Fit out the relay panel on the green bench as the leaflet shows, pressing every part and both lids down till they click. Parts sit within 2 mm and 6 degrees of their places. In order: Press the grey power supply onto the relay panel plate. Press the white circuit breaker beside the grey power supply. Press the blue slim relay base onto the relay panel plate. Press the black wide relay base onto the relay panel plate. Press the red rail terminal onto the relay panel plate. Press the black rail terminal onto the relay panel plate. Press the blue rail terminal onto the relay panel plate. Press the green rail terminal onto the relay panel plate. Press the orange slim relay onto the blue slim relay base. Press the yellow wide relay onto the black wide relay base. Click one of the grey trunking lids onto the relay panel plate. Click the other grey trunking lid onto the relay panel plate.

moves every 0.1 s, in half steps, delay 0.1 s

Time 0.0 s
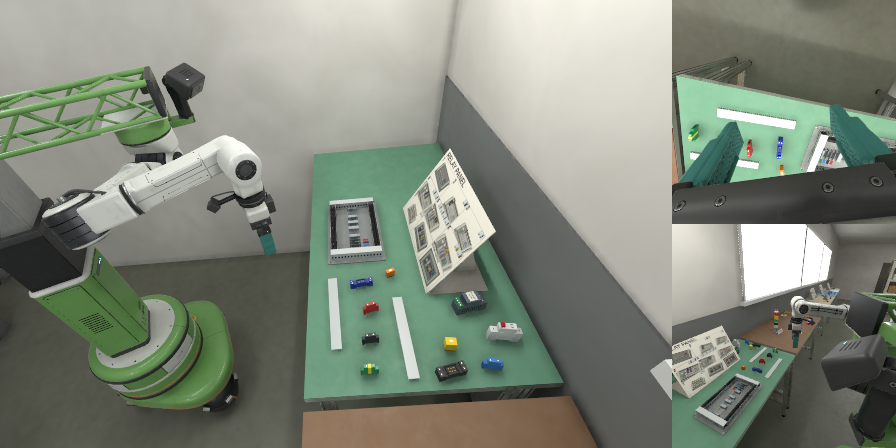C543 R440650399500600500458500591094e359603373

hold
R500496500
R500486500e500486500
R500472500e500472500
R500460500e500460500
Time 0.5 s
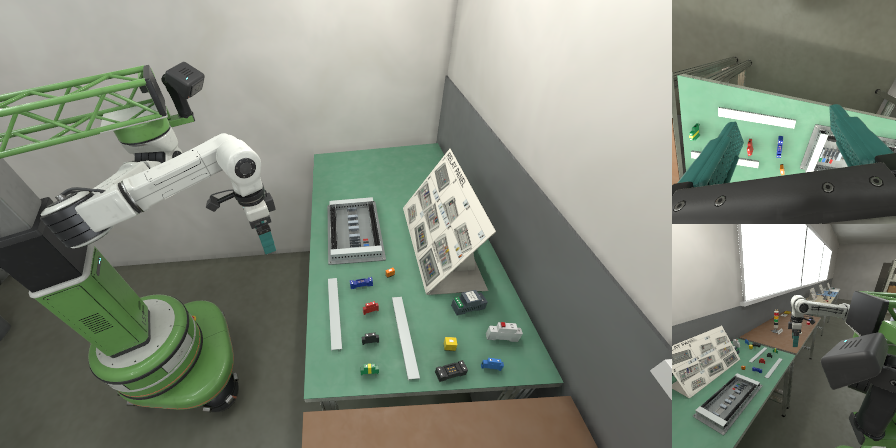C543 R440647399500600500458500591094e359600373

R500452500e500456500
R500446500e500452500
R500450500e500452500
R500452500e500452500
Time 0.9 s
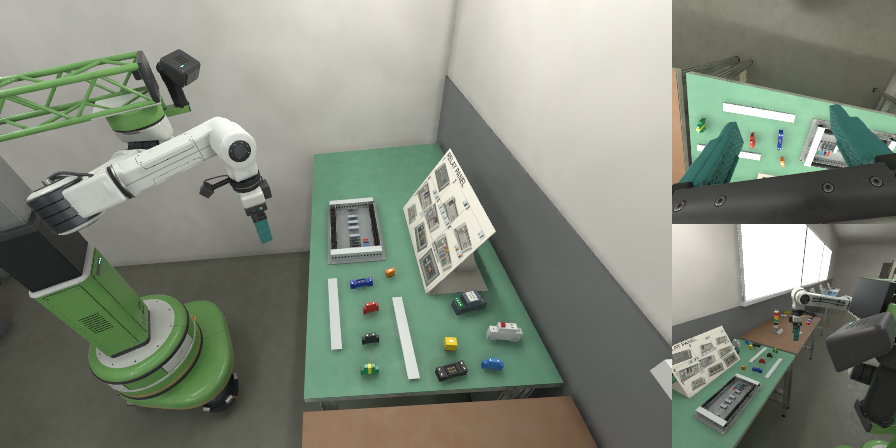C543 R440638399500600500458500591094e359592373

R498452501e500454500
R498454501e500454500
R500454500e500454500
R500454500e500454500
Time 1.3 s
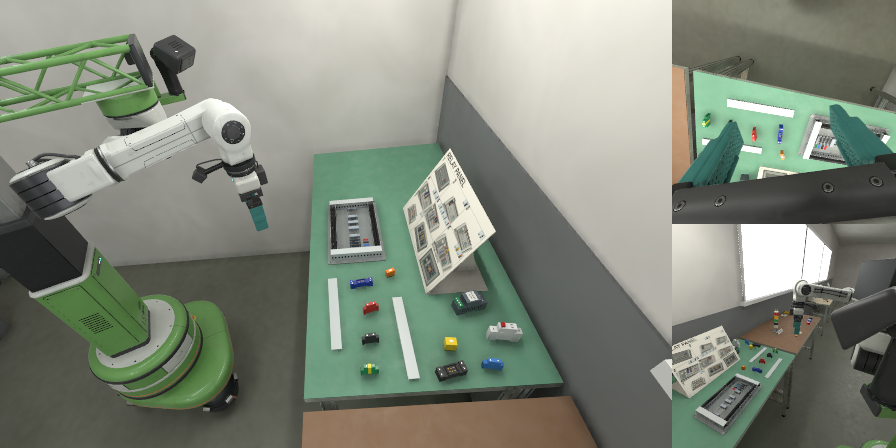C543 R440627399500600500458500591094e359580373

R501454502e500454500
R500456500e500456500
R500458500e500458500
R500462500e500462500
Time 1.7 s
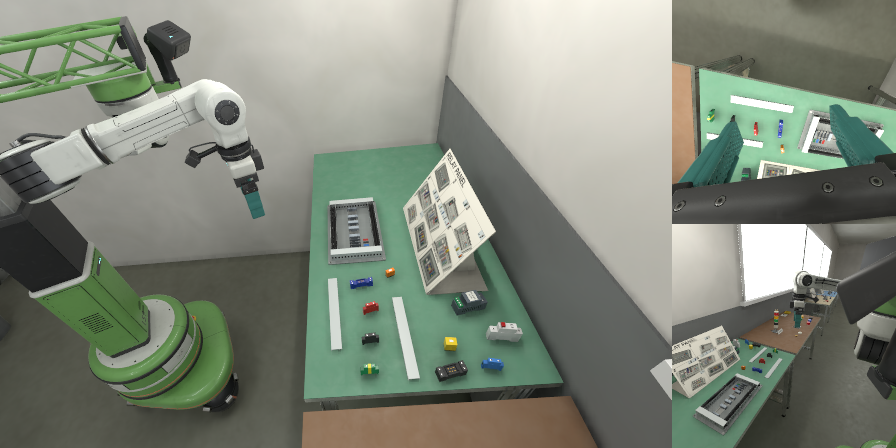C543 R440618399500600500458500591094e359573373

R500474500e499468498
R500488500
hold
hold
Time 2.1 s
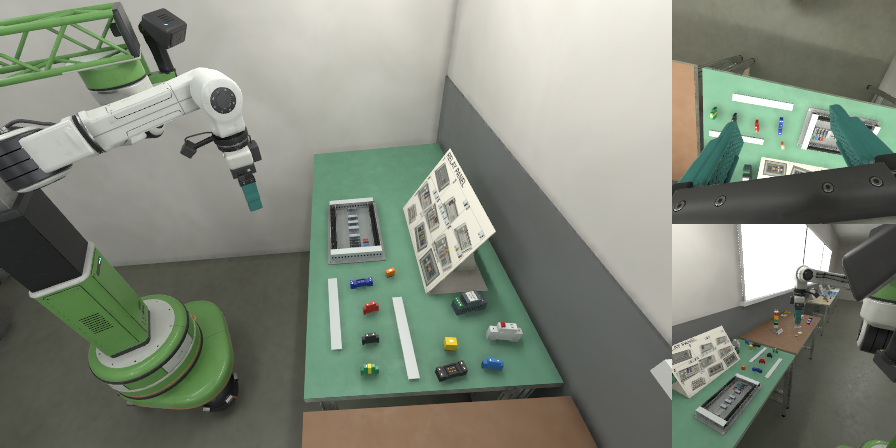C543 R440614399500600500458500591094e359566373

hold
hold
hold
B501498500
B503493500
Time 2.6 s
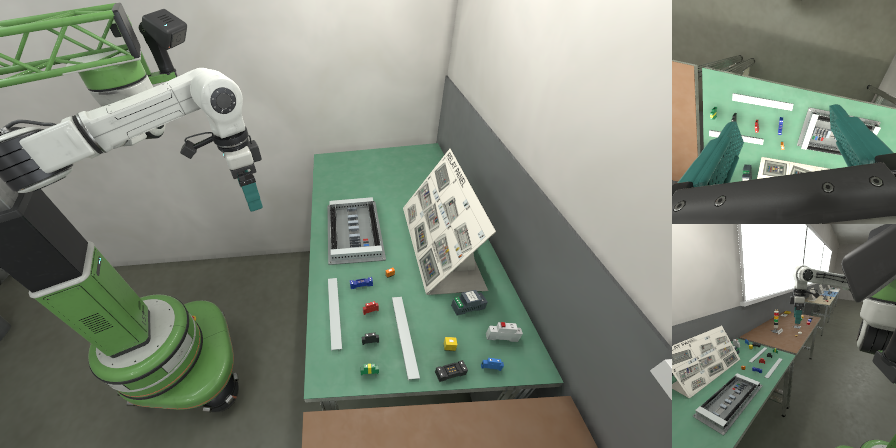C543 R440614399500600500458500591094e359566373

B506486500
B510478499
B514470499
B517462499
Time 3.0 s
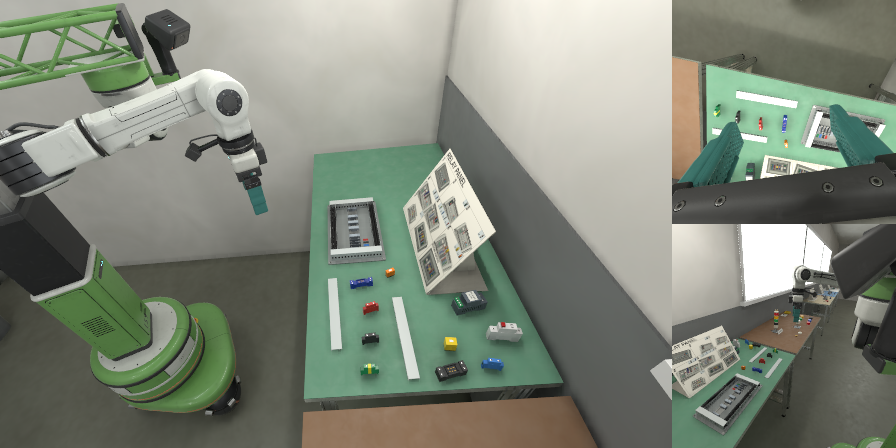C543 R445614394500600500458500591094e364566368

B519456499
B522451499
B524446498
B526442498
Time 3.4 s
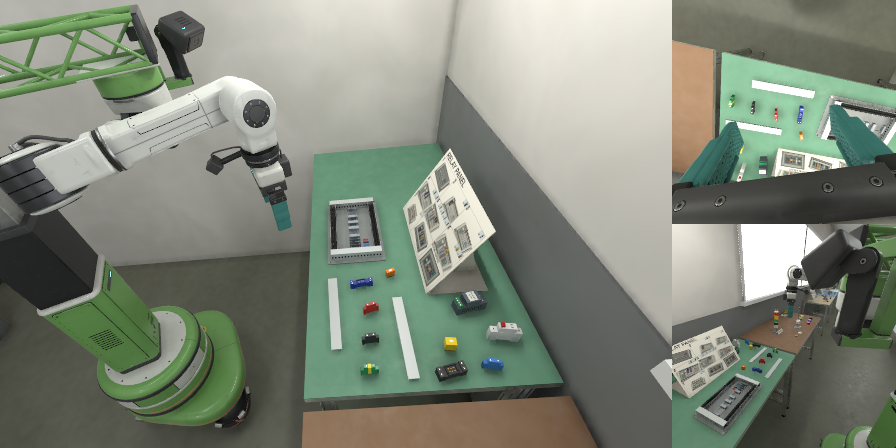C543 R461614380500600500459500591094e379566354

B527439499
B528438499
B528438498
B527438498
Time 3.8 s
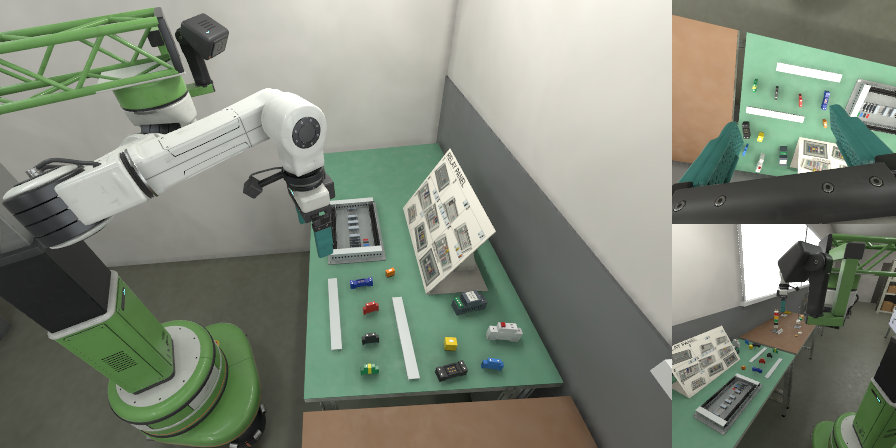C543 R483614360500600500459500591094e401566335

B526440498
B525444498
B524448499
B521452499
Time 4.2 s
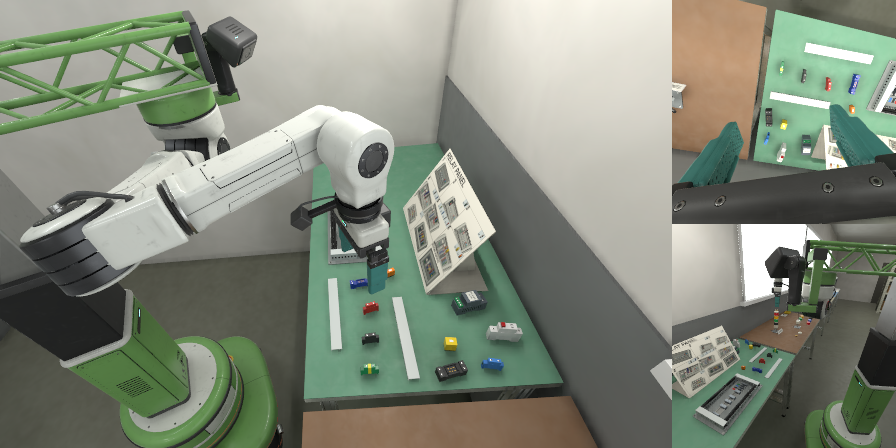C543 R504614339500600500460500591094e422566315

B518458499
B515466499
B512473499
B509481500
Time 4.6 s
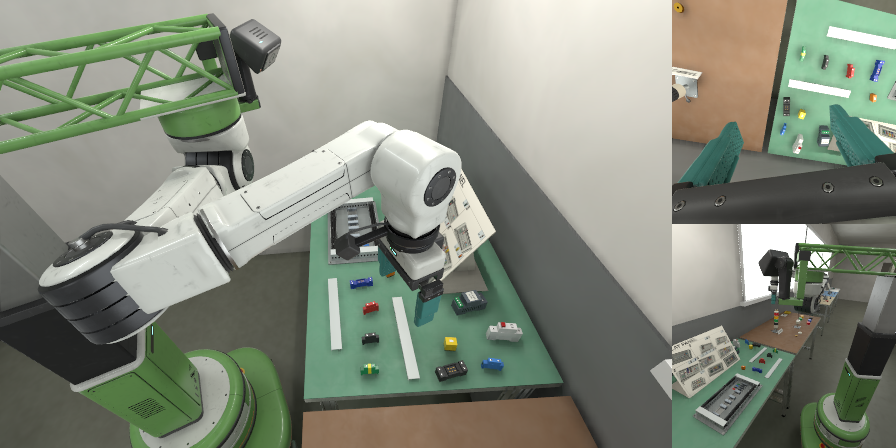C543 R519614325500600500460500592094e437566301

B505489500
hold
hold
hold
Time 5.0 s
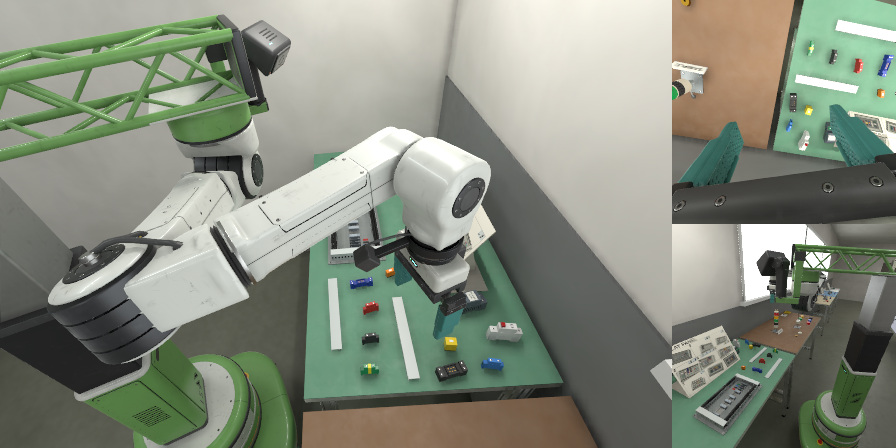C543 R523614321500600500460500592094e441566297

hold
hold
hold
E504506
E517527
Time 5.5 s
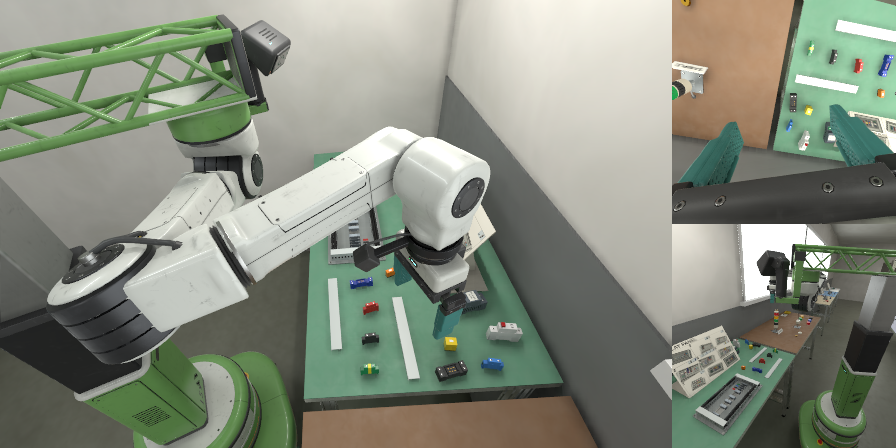C543 R523614321500600500460500592094e441566297

E536557
E553583
E558592
E550579
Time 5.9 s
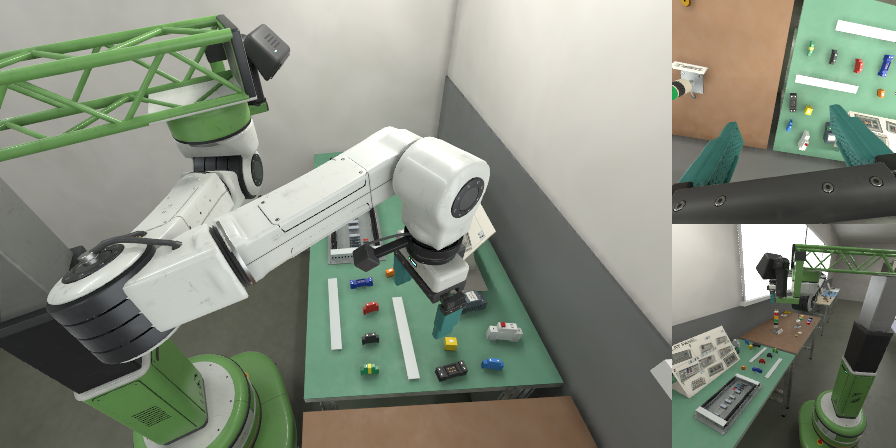C543 R523614321500600500460500592094e441566297

E532550
hold
hold
hold
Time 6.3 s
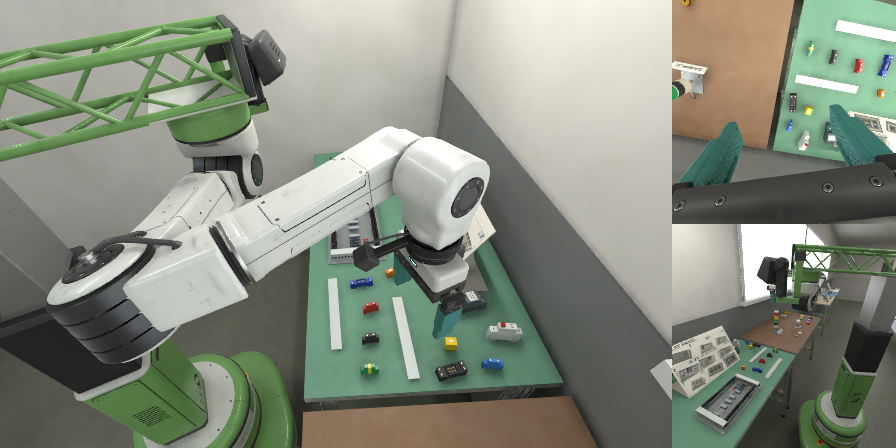C543 R523614321500600500460500592094e441566297

hold
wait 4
R504496504502500498500
R508494506502500496500
R512490510504502494500
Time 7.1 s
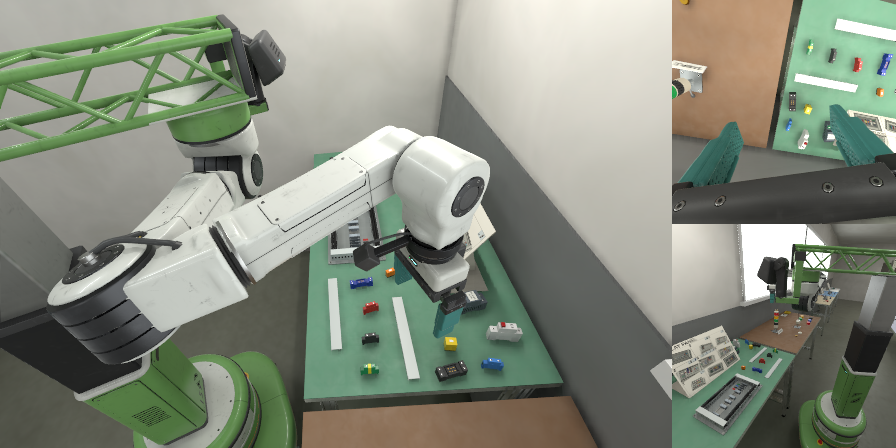C543 R524613322501600501460500592094e441566297

R516486513506502492500e504516496
R518484515506502490500e508520496
R519480517508502488500e506522496
R523476521510504486500e506522496
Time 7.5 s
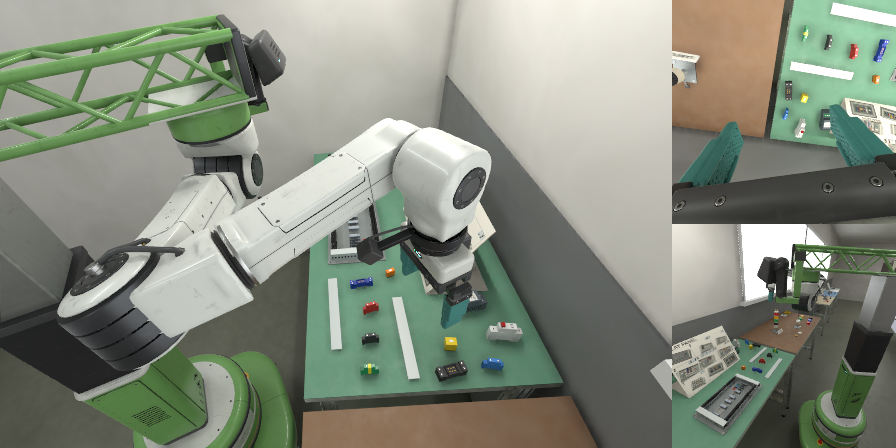C543 R527611324507600505461498592094e442569296

R525472523513504484500e508524496
R527468525515504482500e510526496
R529462525517506481500e512530496
R529456525519506481500e514534496
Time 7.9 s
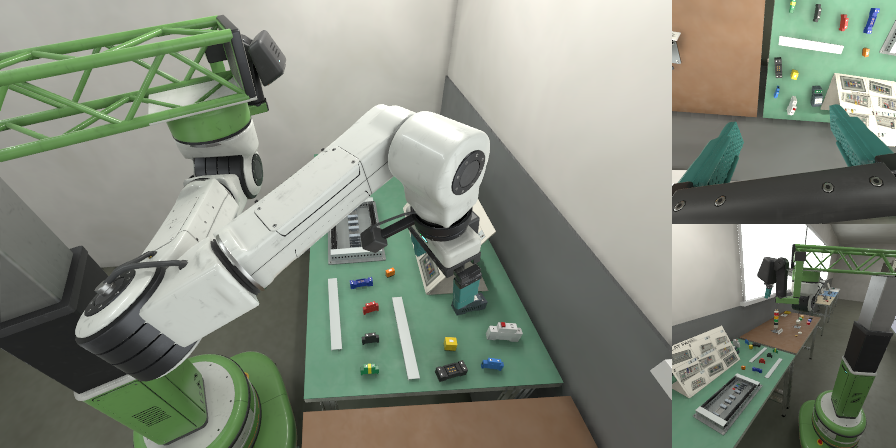C543 R533604329519597514464494593094e444574295

R527452527521506479500e512540496
R525448525523508479500e508544496
R523442523527508477500e514544498
R521438521529508477500e514548496
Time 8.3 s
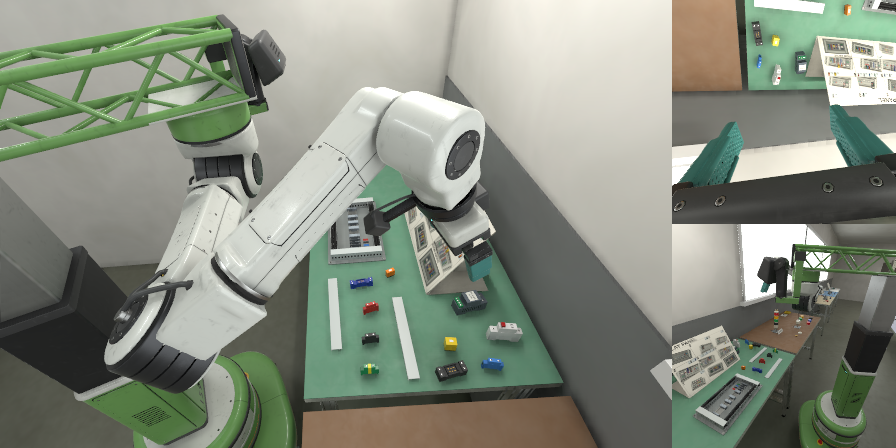C543 R538594334535590527467484593094e446582295

R517434517531510475500e516552503
R512430510535512475500e512558502
R508428506541512475500e512562504
R504430504545510477500e518570509
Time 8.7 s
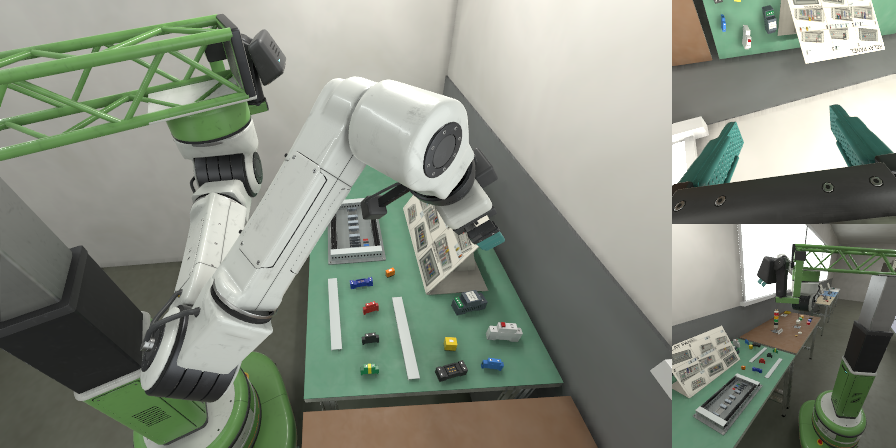C543 R542579338552573544470468590094e449592295

R502438502547510480500e520574513
R500448498549510482500e514576514
R498458494553510484500e511580518
R496464492555510486500e511584524
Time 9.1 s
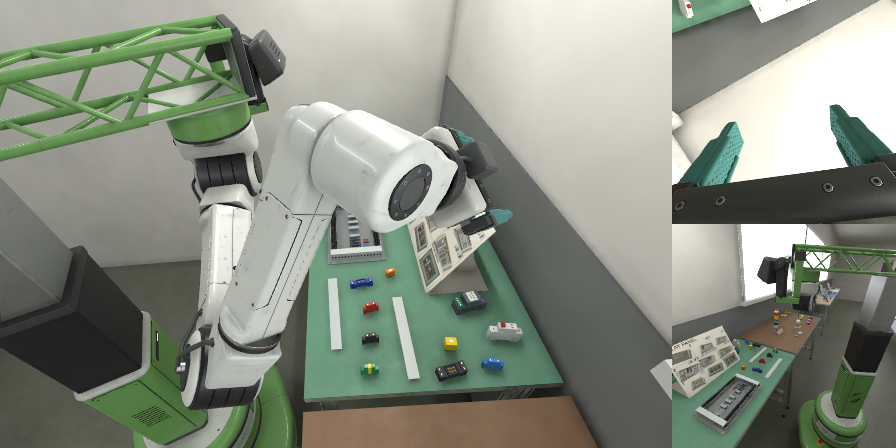C543 R542566337566542562470440574094e453611298

R494468488556508488500e513584530
R491472482558506490500e515584535
R487480480560502494500e521586543
R483490479560494500500e532586551
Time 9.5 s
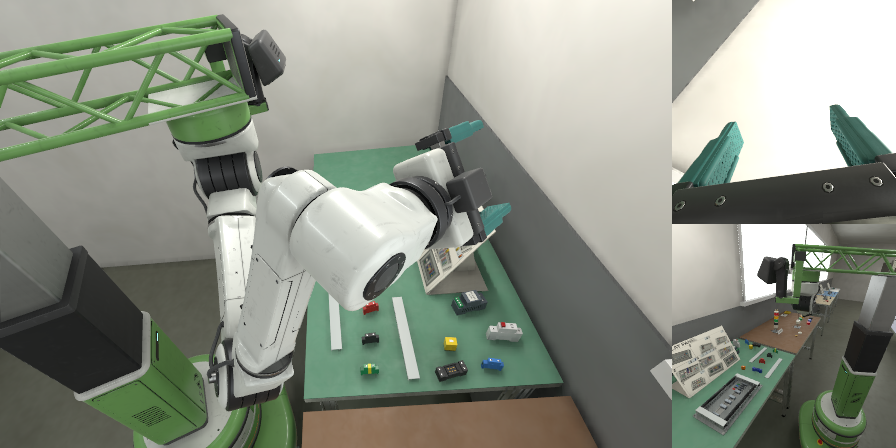C543 R540560334571513569468419549094e455624303

R483506483558486506500e546582560
R484518485548482506500e554572564
R489518482530488499500e556554560
R495508472510502486500e556534552
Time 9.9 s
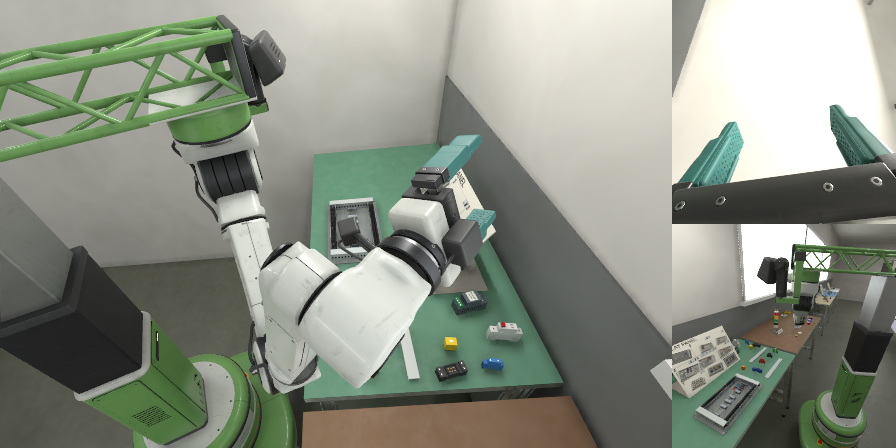C543 R537562330565487575468406512094e464641315

R503494456495520476500e555518542
R506486444485534471500e553506536
R502484434481542471500e551502534
R498490426483546471500e551502536
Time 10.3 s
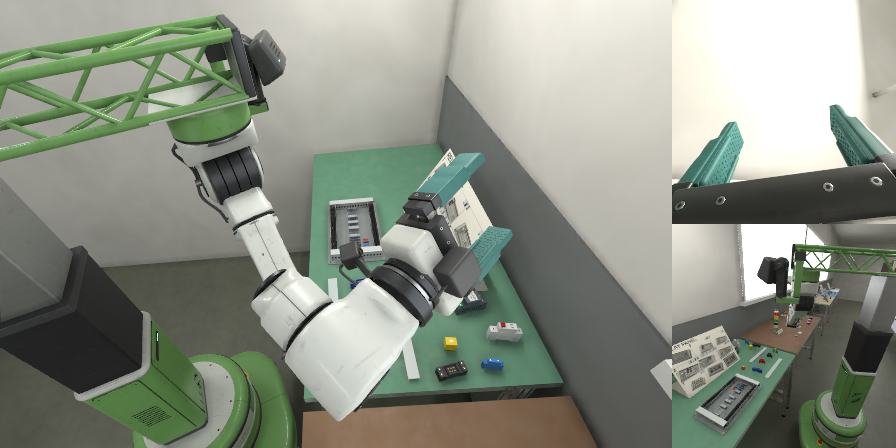C543 R537561320573479565455414522094e476646324

R497500422487546476500e551504540
R495514418491546482500e549504544
R491528416492548486500e546504548
R487542418494548492500e542506549
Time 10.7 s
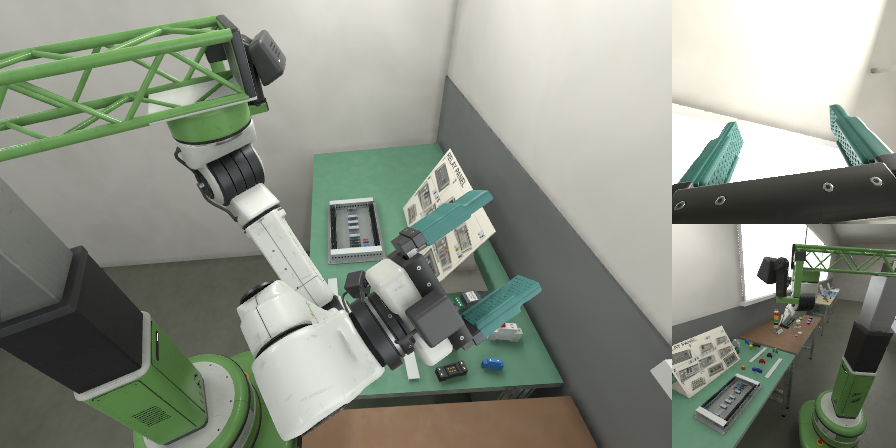C543 R536563303587470540453424545094e486647332

R485560419498546498500e540508553
R483576423502544502500e538508555
R480594429504544508500e536508559
R478610437506542514500e534508561
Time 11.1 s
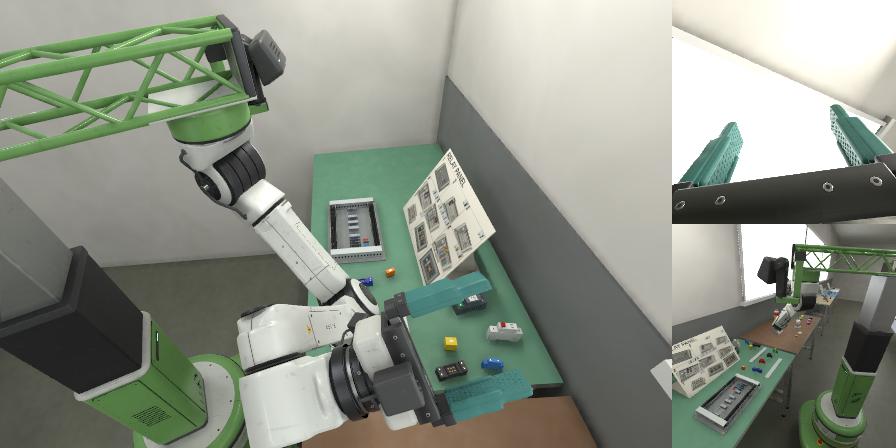C543 R532577286595469510470425558094e494649343

R480620451505540520500e534504563
R489602470497540524500e542492563
R500548490481540525500e552472558
R508488504465538525500e560454550
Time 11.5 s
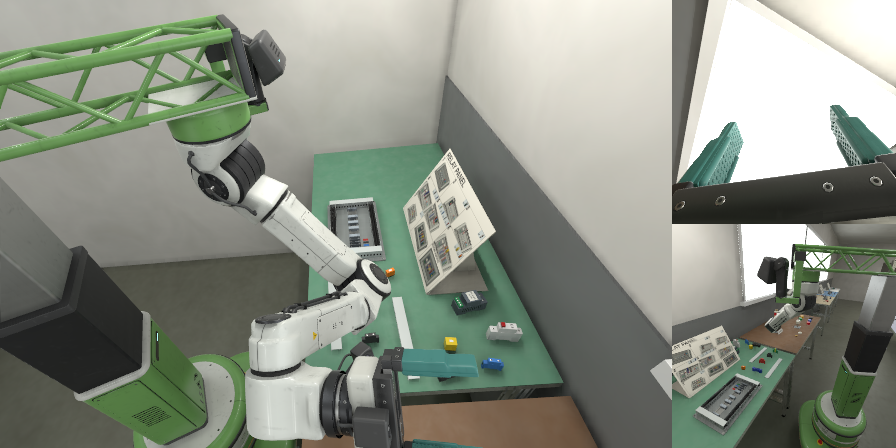C543 R529599278597483481499423564094e502649357

R508444514455538523500e561442544
R499424522453538520500e559436544
R487422526457536519500e555432546
R479432529465534519500e550432550
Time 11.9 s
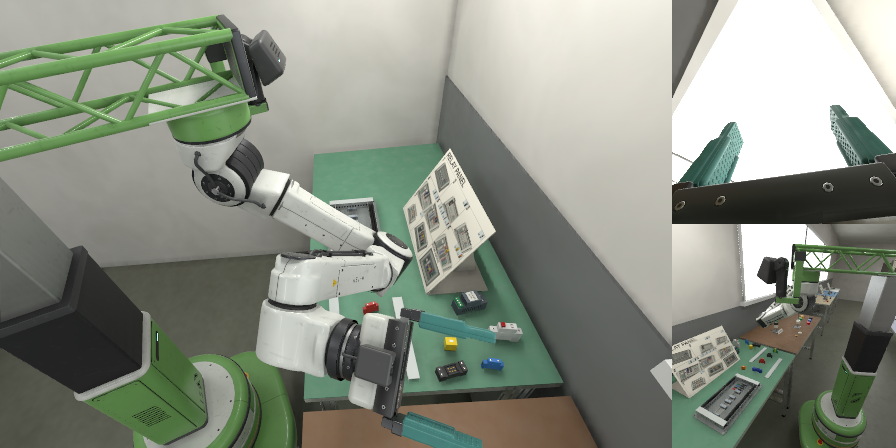C543 R529586282589488457533452581094e517635369

R479456531477532519500e542438557
R489496536495524518500e534448569
R511548542521512519500e525462585
R534596553545502518500e511482594
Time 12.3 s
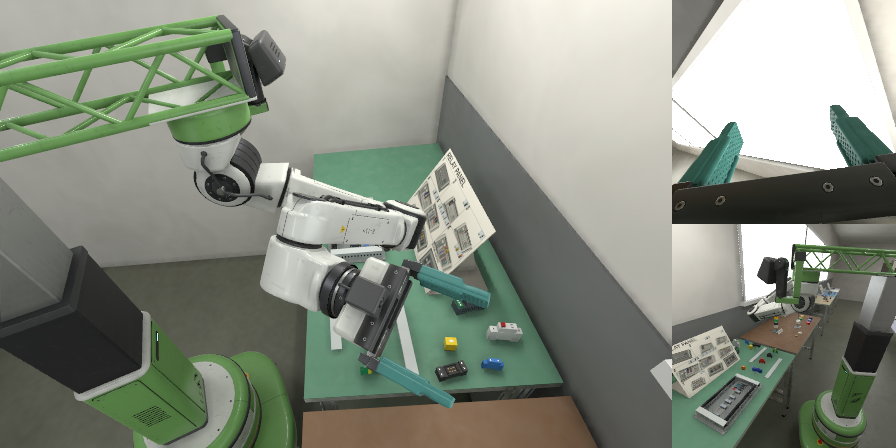C543 R526583288582495443551462577094e523625379

R550626564559498518500e499496598
R550636574561496518500e491500598
R541634583561496522500
R531628591557496524500
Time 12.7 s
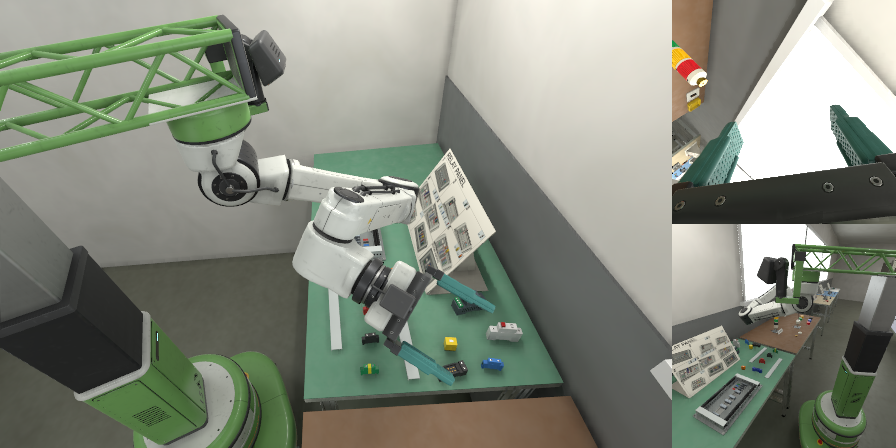C543 R536609303582528449556441558094e524623400

R521622595553498526500
R511614598549500530500e473502579
R501606598545502532500e471498575
R491596598541502531500e470500571
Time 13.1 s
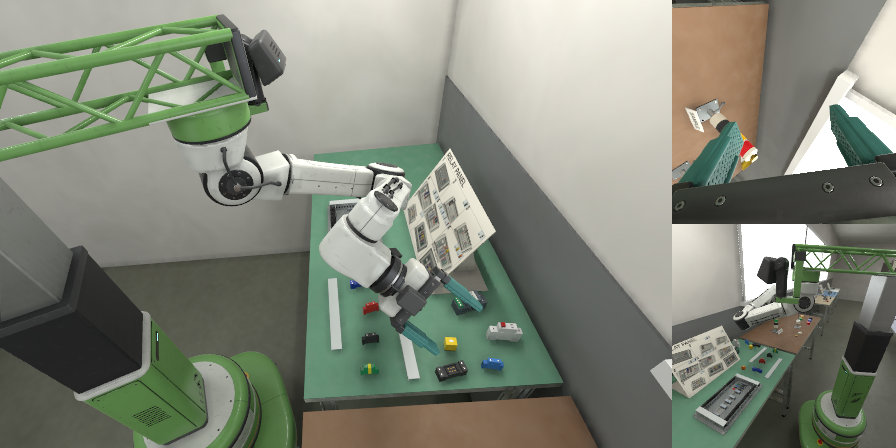C543 R540637325571563468570436531094e517625421

R481586595535502533500e466502565
R475578591531504533500
R469570587527504533500
R465562581525504533500
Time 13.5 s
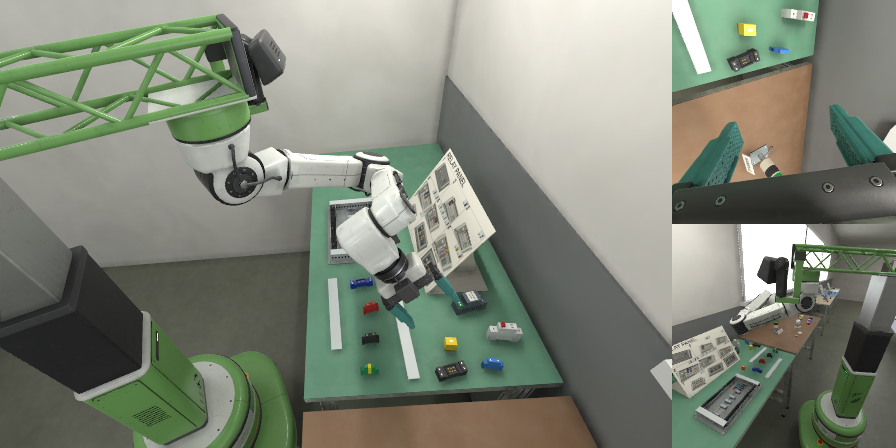C543 R536653343556581482583446517094e511625432

R461554575521504533500
R460546569517502531500
R460540565513502530500
R460536557511504528500
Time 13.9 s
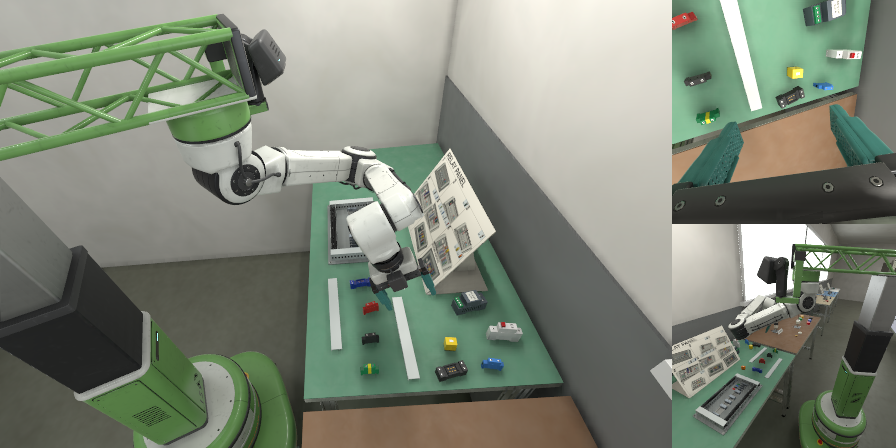C543 R527665360533594494594467508094e501627445

R460530551509504526500
R460524545507502524500
R463520539505502522500e475496525
R467516533503502520500
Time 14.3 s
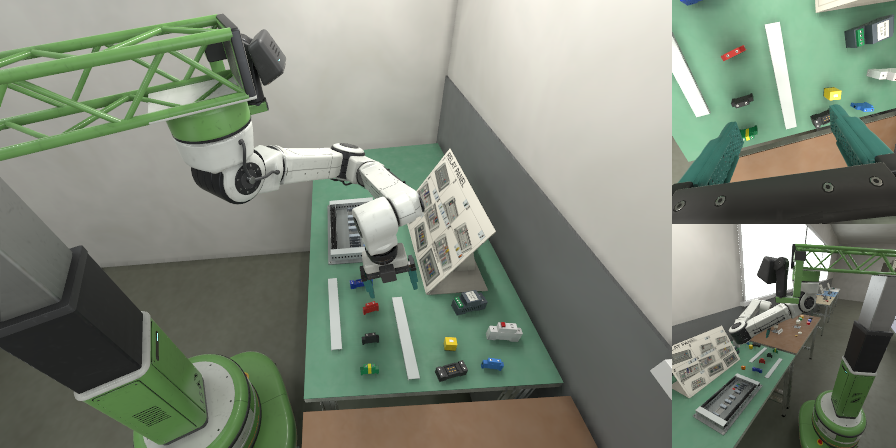C543 R519670369518598498598482505094e495627450

R471514529503502518500
R473510523501502516500
R477508519502500512500
R481506515502500510500
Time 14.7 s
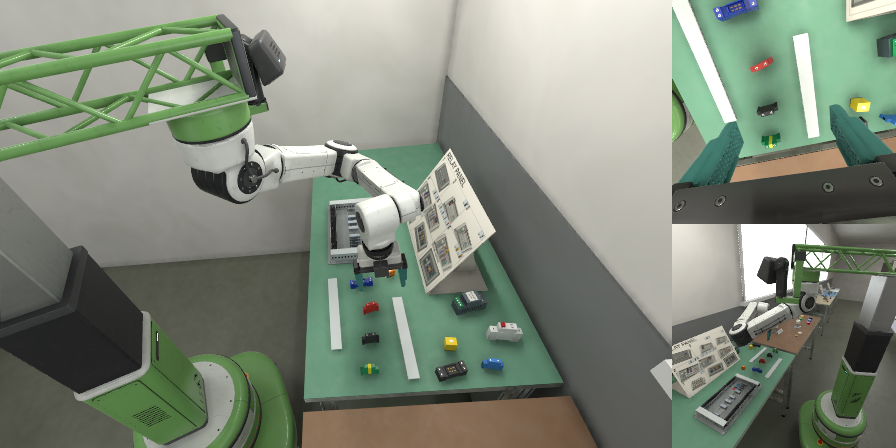C543 R513673375505600500600495503094e491627454

R486504512500500508500
R490504508500500506500
R494502504
hold
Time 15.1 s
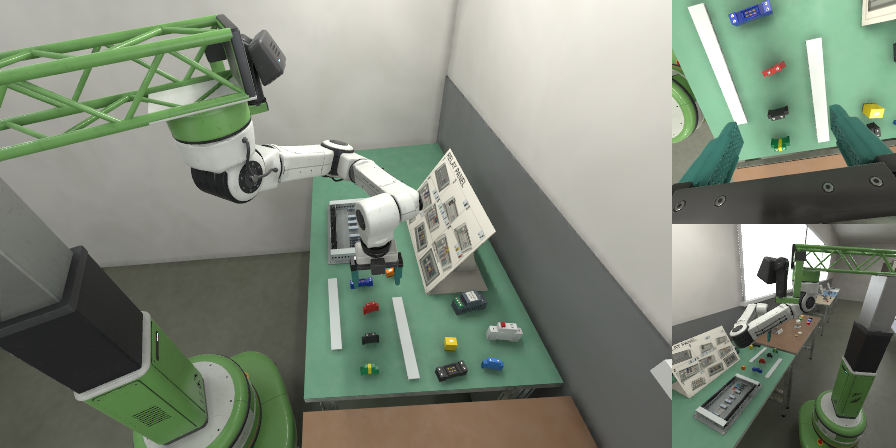C543 R511674377500600500600500503094e488628456

hold
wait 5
R522504501506500502463e528472497
R546512506512498502500e551452486
R572520508520496503500e563454474
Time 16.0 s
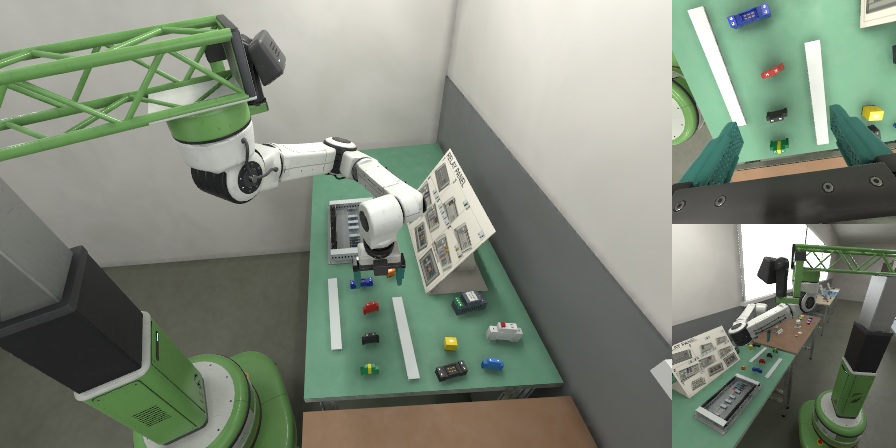C543 R515675378499600505600501503094e493623454

R586524511524494503500e575444456
R596526511526494503500e576448448
R598526513526494501500e566466440
R596526513526492501500e558482434
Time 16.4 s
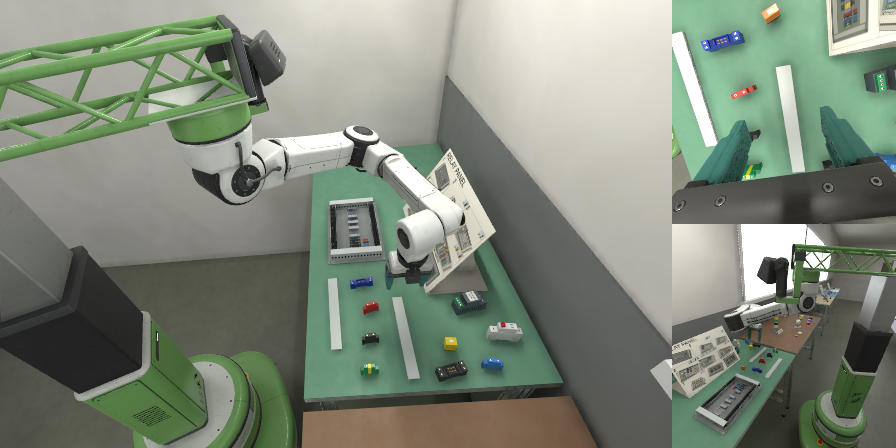C543 R532680380496598520600502507071e505615447

R596526513528492501500
R596526513528494501500
R598524511528494503500
R598524511526494503500
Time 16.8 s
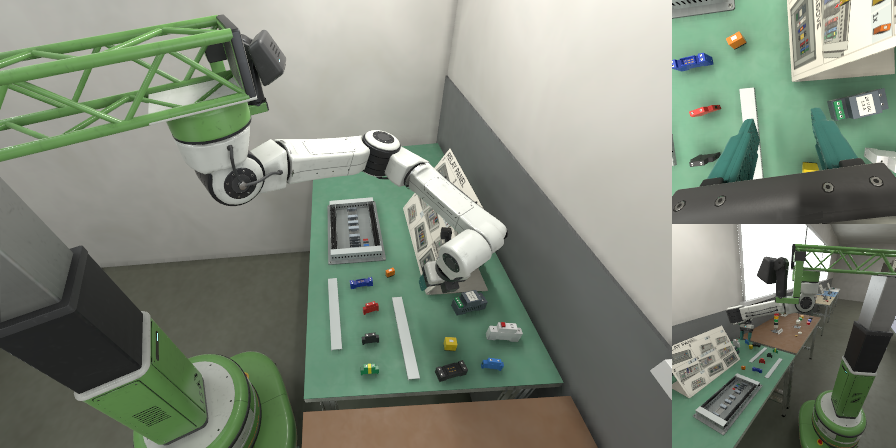C543 R552686382493592539599502513057e517612432

R596526511526494501500
R590528511524496501500
R584532509522496501500
R564534508518496501500
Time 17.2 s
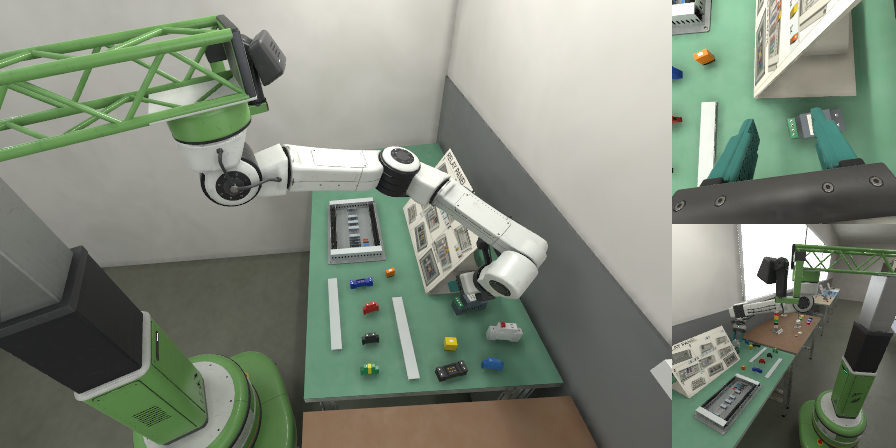C543 R572692385489583555598502518057e525613411

R540536505514498500500
R520524505508500500500
R506512502
hold
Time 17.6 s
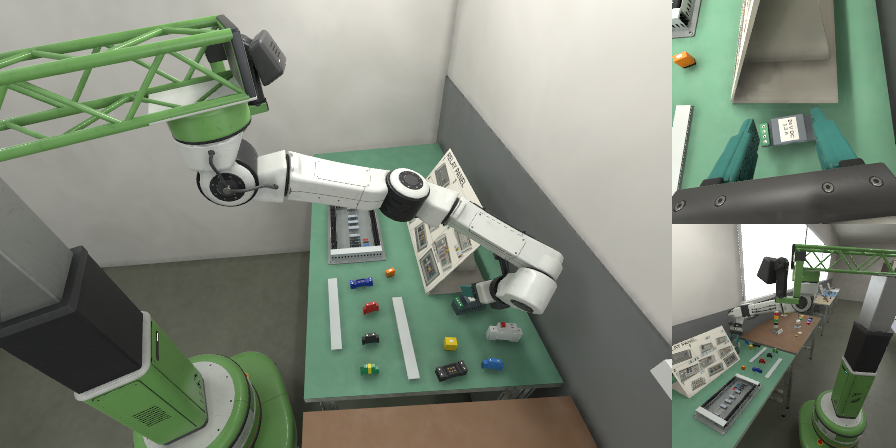C543 R580697386487578561598501520057e527616394

hold
hold
R502512500
R504526500
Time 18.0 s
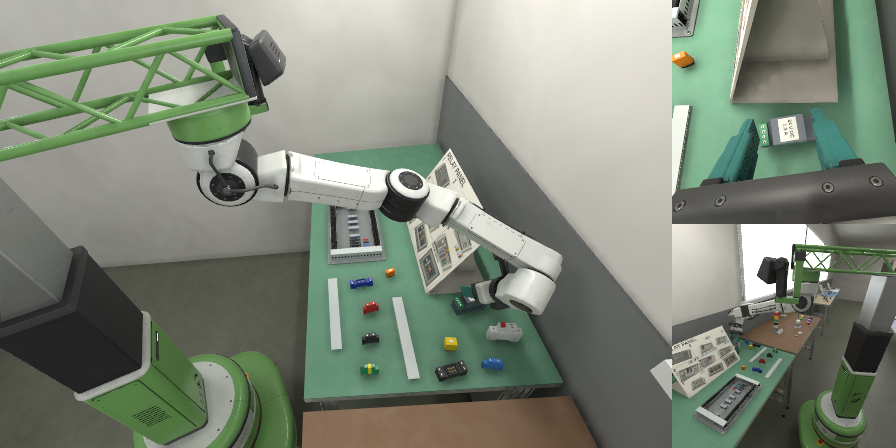C543 R580698386488578561598500519057e527617394

R504534500502500500500
R504534500
R502534500
R502530500
